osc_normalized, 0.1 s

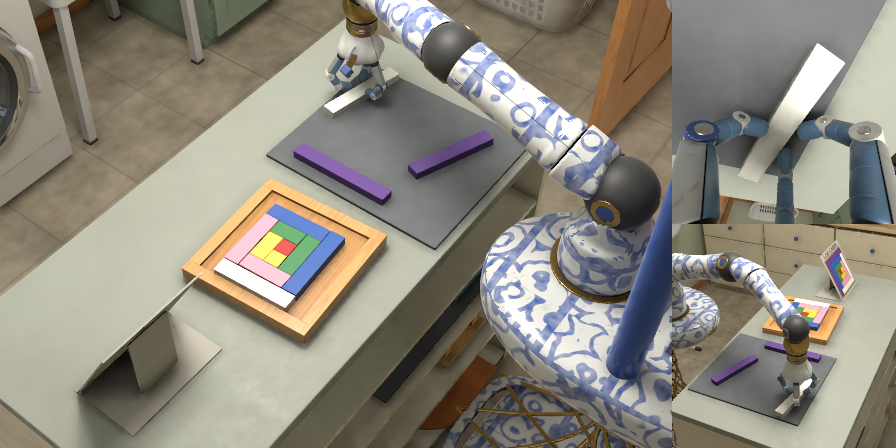R 673 -163 24, 1 1 -100, 98 -19 1, 34, tips 0 -27 134, 20 13 132, -20 13 133. Base. Camera -225 1037 1315, 41 -51 -75, -79 -62 -1

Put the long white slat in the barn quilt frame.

[0.000, 0.000, 0.000, 0.000, 0.000, 0.000, 0.54, 0.000, 0.000, 0.000, 0.000, 0.000, 0.000, 0.000, 0.000, 0.000, 0.000, 0.000, 0.000]
